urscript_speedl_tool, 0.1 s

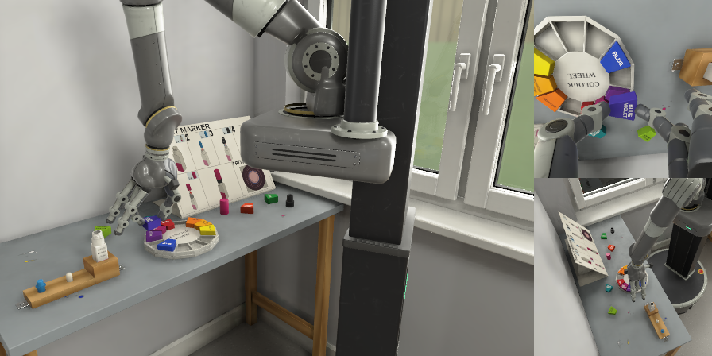R -308 448 1024, -18 98 9, -76 -8 -64, 36, tips 0 -31 176, 30 100 174, 0 29 178, -30 98 175. Camera 541, 0 31 95, 100 -1 0

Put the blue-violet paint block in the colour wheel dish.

speedl(in_tool([0.081, -0.006, 0.062, -0.01, 0.04, -0.22]), a=5)
rq_move(219)
set_thumb([0.000, 0.000, 0.000])
set_index([0.000, 0.000, 0.000])
set_middle([0.000, 0.000, 0.000])
set_ring([0.000, 0.000, 0.000])
